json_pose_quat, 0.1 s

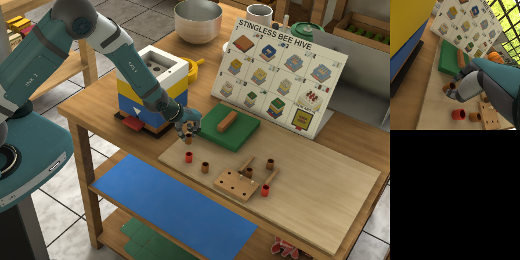R 284 529 57, 2 5 -100, 41 91 5, 9, tips 15 29 124, 15 61 125, 6 44 66. Base. Camera 904 -393 1053, -41 63 -66, 82 57 4
{"arm": {"position": [0.284, 0.529, 0.057], "rotation": [0.006, 0.212, 0.977, 0.025], "gripper": 0.009, "thumb": [0.015, 0.029, 0.124], "index": [0.015, 0.061, 0.125], "middle": [0.006, 0.044, 0.066]}, "base": [0.000, 0.000, 0.000]}

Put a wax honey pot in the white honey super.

{"arm": {"position": [0.273, 0.534, 0.089], "rotation": [0.005, 0.201, 0.979, 0.025], "gripper": 0.000, "thumb": [0.015, 0.037, 0.122], "index": [0.017, 0.054, 0.123], "middle": [0.006, 0.044, 0.064]}}
